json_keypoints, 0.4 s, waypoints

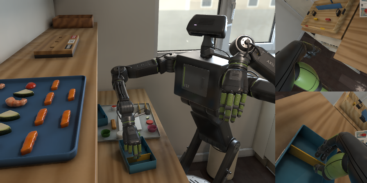R 501 4 45, 5 8 -100, 40 91 9, 13, tips 15 33 124, 24 61 126, 6 61 125, -10 41 65, -21 39 59. L 377 335 374, -1 1 -100, -90 -43 0, 96, tips 15 12 123, 21 -106 124, 4 -106 125, -13 -107 122, -28 -104 102. Base. Camera 1046 678 740, -59 -71 -40, -77 64 0
{"right": {"points": [495.3, -5.0, 164.9, 494.6, -10.8, 43.9, 507.8, 19.3, 46.9], "thumb": [15.1, 32.9, 124.3], "index": [23.6, 61.0, 125.6], "middle": [6.0, 60.7, 125.2], "ring": [-9.8, 41.2, 64.6], "little": [-21.1, 39.5, 58.9]}, "left": {"points": [377.4, 334.2, 494.3, 324.2, 310.0, 374.5, 429.1, 359.6, 374.1], "thumb": [15.0, 12.0, 123.1], "index": [21.1, -105.7, 124.2], "middle": [4.0, -106.2, 125.3], "ring": [-12.6, -106.9, 121.5], "little": [-28.1, -104.4, 102.2]}, "base": [0.0, 0.0, 0.000]}

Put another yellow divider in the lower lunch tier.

{"right": {"points": [474.0, -31.2, 215.7, 473.2, -39.3, 94.6, 484.3, -5.1, 97.6], "thumb": [15.1, 30.9, 124.3], "index": [23.6, 62.0, 125.6], "middle": [6.0, 62.7, 125.2], "ring": [-9.8, 40.2, 65.3], "little": [-20.7, 39.5, 59.0]}, "left": {"points": [377.1, 334.5, 494.3, 324.0, 310.5, 374.4, 428.8, 360.1, 374.1]}, "base": [-0.1, 0.1, -0.001]}
